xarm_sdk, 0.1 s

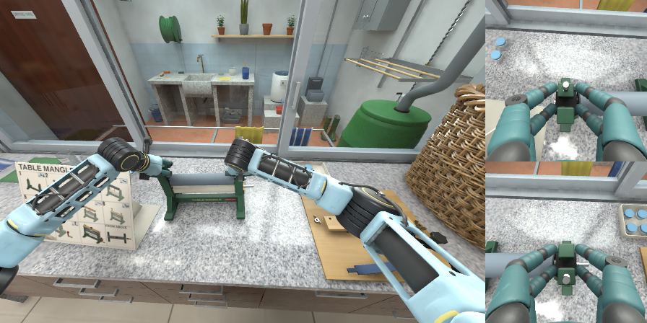R 595 3 203, 61 1 -79, 1 -100 -1, 25, tips 19 -21 131, 19 20 131, -19 22 131, -19 -22 131. L 594 302 203, 59 0 -81, 1 -100 0, 25, tips 19 21 131, 19 -20 131, -19 -22 131, -19 22 131. Base. Camera 140 1 631, 76 -1 -65, -2 -100 0
right.set_servo_cartesian([595.2, 2.8, 202.9, -179.5, -37.5, 0.3])
right.set_gripper_position(191)
right.move_thumb(18.9, -20.8, 131.0)
right.move_index(18.6, 20.5, 131.1)
right.move_middle(-18.6, 21.7, 131.3)
right.move_ring(-18.6, -21.8, 131.3)
left.set_servo_cartesian([594.5, 301.5, 203.0, 179.9, -35.9, 0.4])
left.set_gripper_position(191)
left.move_thumb(18.6, 21.0, 131.2)
left.move_index(18.6, -20.3, 131.2)
left.move_middle(-18.6, -21.8, 131.3)
left.move_ring(-18.6, 21.7, 131.3)
base.move(0.0, 0.0, 0.0)

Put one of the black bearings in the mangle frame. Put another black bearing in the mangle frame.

right.set_servo_cartesian([594.6, 2.7, 203.3, -179.5, -37.5, 0.3])
right.set_gripper_position(343)
right.move_thumb(18.9, -32.8, 131.0)
right.move_index(18.6, 33.4, 131.1)
right.move_middle(-18.6, -3.3, 118.3)
right.move_ring(-18.6, 2.2, 118.3)
left.set_servo_cartesian([593.9, 301.7, 204.0, 179.9, -36.0, 0.5])
left.set_gripper_position(344)
left.move_thumb(18.6, 33.0, 131.2)
left.move_index(18.6, -33.3, 131.2)
left.move_middle(-18.6, 3.2, 119.3)
left.move_ring(-18.6, -2.3, 119.3)
